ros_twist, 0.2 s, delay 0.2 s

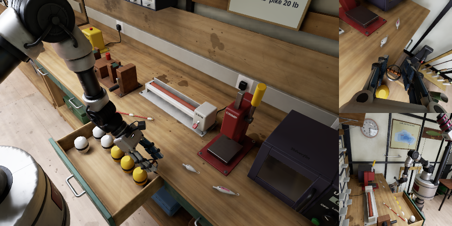R 476 -118 956, 31 -61 -73, -89 -45 0, 47. Camera 224 -495 1616, 49 55 -68, 75 -66 0

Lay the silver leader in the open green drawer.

twist: {linear: {x: -0.182, y: 0.095, z: -0.135}, angular: {x: 0.09, y: 0.04, z: -0.40}}
gripper: {position: 0.042}
